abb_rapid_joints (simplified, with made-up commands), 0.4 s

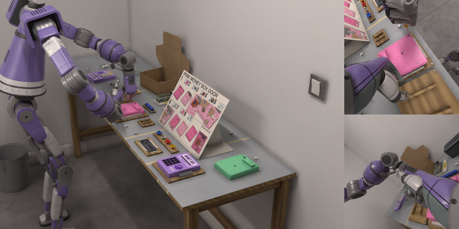R joints 26 61 -61 79 8 67 119, 308 -194 157, -27 96 5, 96 26 12, 0, tips 67 94 80, 23 44 59, 5 42 50, -12 41 47. L joints 74 -15 -85 44 61 -76 -25, 428 -118 67, -5 57 -82, -8 82 57, 18, tips 15 -24 124, 15 -70 125, 7 -43 74, -10 -40 66. Torso joints 512. Base. Camera -402 -2386 1122, 40 81 -44, 90 -44 0
T_ROB_R: MoveAbsJ [26.0,61.0,-61.3,79.2,8.1,67.3,119.0], v10, fine, tool0;
T_ROB_R: g_MoveTo 0.0;
T_ROB_R: Set_thumb [66.7,94.2,80.0];
T_ROB_R: Set_index [22.7,43.8,58.9];
T_ROB_R: Set_middle [5.5,42.2,50.1];
T_ROB_R: Set_ring [-12.3,41.4,47.1];
T_ROB_L: MoveAbsJ [73.9,-14.6,-84.8,43.6,61.3,-76.1,-24.8], v10, fine, tool0;
T_ROB_L: g_MoveTo 17.7;
T_ROB_L: Set_thumb [14.8,-23.8,124.2];
T_ROB_L: Set_index [15.4,-69.6,125.4];
T_ROB_L: Set_middle [6.5,-43.3,74.4];
T_ROB_L: Set_ring [-9.9,-39.9,66.2];
Set_torso [512.2];
Set_base [0.0,0.0,0.0];

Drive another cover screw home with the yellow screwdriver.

T_ROB_R: MoveAbsJ [2.9,57.2,-44.1,95.9,43.8,47.8,82.2], v300, fine, tool0;
T_ROB_R: Set_thumb [64.7,95.4,79.9];
T_ROB_R: Set_index [23.2,47.9,56.3];
T_ROB_R: Set_middle [5.1,46.6,52.2];
T_ROB_R: Set_ring [-12.6,44.1,46.7];
T_ROB_L: MoveAbsJ [74.2,-14.6,-84.7,43.9,61.2,-76.3,-24.6], v10, fine, tool0;
T_ROB_L: g_MoveTo 18.0;
T_ROB_L: Set_thumb [14.7,-23.7,124.2];
T_ROB_L: Set_index [15.4,-68.7,125.4];
T_ROB_L: Set_middle [6.5,-43.4,74.5];
T_ROB_L: Set_ring [-9.9,-40.0,65.5];
Set_torso [510.8];
Set_base [0.1,0.2,0.0];
